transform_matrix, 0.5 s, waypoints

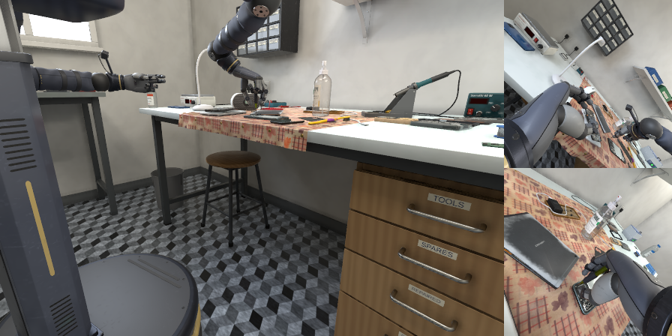R 585 -162 818, 8 -14 -99, 49 -86 16, 22, tips 15 28 124, 24 66 125, 6 66 126, -10 41 65, -22 40 59. L 470 230 904, 29 -96 0, -96 -29 0, 35, tips 15 -22 124, 24 -72 125, 6 -72 125, -10 -40 66, -22 -39 59. Base. Camera -283 -670 856, 82 49 -29, 52 -86 0
right matrix: 0.870 0.487 0.081 0.585 0.494 -0.859 -0.138 -0.162 0.002 0.159 -0.987 0.818; gripper: 0.022; thumb: 0.015 0.028 0.124; index: 0.024 0.066 0.125; middle: 0.006 0.066 0.126; ring: -0.010 0.041 0.065; little: -0.022 0.040 0.059
left matrix: -0.003 -0.956 0.292 0.470 0.000 -0.292 -0.956 0.230 1.000 -0.003 0.001 0.904; gripper: 0.035; thumb: 0.015 -0.022 0.124; index: 0.024 -0.072 0.125; middle: 0.006 -0.072 0.125; ring: -0.010 -0.040 0.066; little: -0.022 -0.039 0.059
base: 0.000 0.000 0.000

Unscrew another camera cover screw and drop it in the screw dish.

right matrix: 0.870 0.488 0.073 0.584 0.494 -0.859 -0.137 -0.163 -0.004 0.155 -0.988 0.810; gripper: 0.013; thumb: 0.015 0.031 0.125; index: 0.024 0.060 0.125; middle: 0.006 0.060 0.126; ring: -0.010 0.040 0.066; little: -0.021 0.040 0.059
left matrix: -0.002 -0.956 0.292 0.471 -0.001 -0.292 -0.956 0.229 1.000 -0.002 0.000 0.904; thumb: 0.016 -0.022 0.124; index: 0.024 -0.071 0.125; little: -0.021 -0.039 0.059
base: 0.000 0.000 0.001
